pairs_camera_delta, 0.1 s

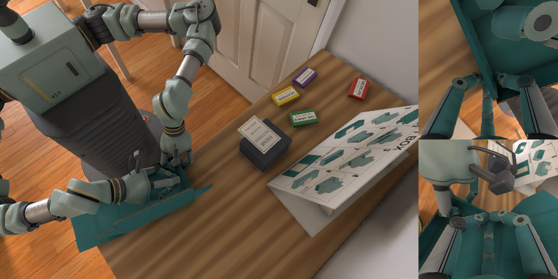R -99 115 728, 77 -5 64, 42 79 -44, 4, tips 0 -9 146, 12 4 144, -7 6 145. L -94 81 828, 2 72 70, -83 40 -39, 3, tips 0 16 144, 6 -3 143, -4 -5 143. Base. Camera 804, -7 -42 -90

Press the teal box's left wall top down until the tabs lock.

R: position x=+0 y=+0 z=+0 rotation rx=+0.0 ry=-0.1 rz=+0.0 grip=+17 thumb thumb_x=+0 thumb_y=+25 thumb_z=-17 index index_x=-29 index_y=-15 index_z=-23 middle middle_x=+28 middle_y=-17 middle_z=-26 | L: position x=+0 y=+0 z=+0 rotation rx=-0.1 ry=-0.1 rz=+0.1 grip=+16 thumb thumb_x=+0 thumb_y=-21 thumb_z=-12 index index_x=-26 index_y=+15 index_z=-23 middle middle_x=+25 middle_y=+16 middle_z=-23 | base forward=+0 left=+0 turn_left=+0.0
